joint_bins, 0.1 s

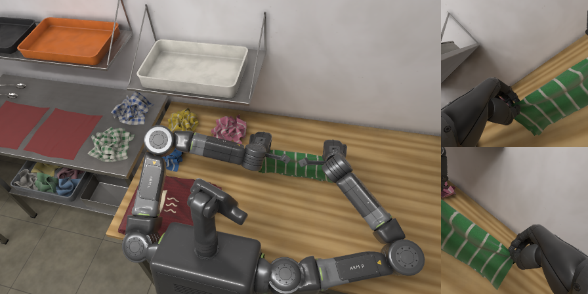R joints 111 71 -78 117 64 -67 47, 567 -298 167, 29 2 -96, 95 7 29, 0, tips 16 49 121, 22 55 125, 3 55 125, -12 51 121, -28 53 109. L joints 136 5 -105 98 66 -79 100, 558 -75 167, 29 1 -96, -96 -4 -29, 0, tips 17 -43 122, 22 -57 125, 4 -58 124, -12 -54 122, -27 -56 110. Torso joints 134. Base. Camera -302 -254 1293, 58 24 -78, 27 -96 -10

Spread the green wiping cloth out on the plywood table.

125 122 129 117 125 135 125 0 128 128 128 128 128 128 128 128 128 128 128 128 128 128 128 125 125 127 115 124 133 120 0 128 128 128 128 128 128 128 128 128 128 128 128 128 128 128 128 128 128 128
